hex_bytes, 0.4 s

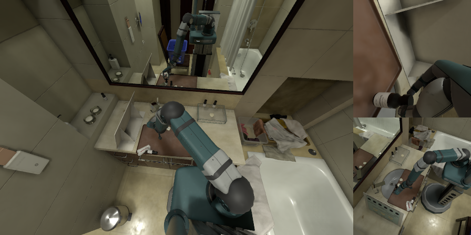R -191 873 538, 14 79 59, -97 0 23, 11, tips 15 27 124, 15 63 126, 7 43 72. Base. Head 8 55. Camera 1754, 0 82 57, 100 0 0

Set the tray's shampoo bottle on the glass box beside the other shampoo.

64C65C4858217F382EEB8800800800800800800800800800800800800800800
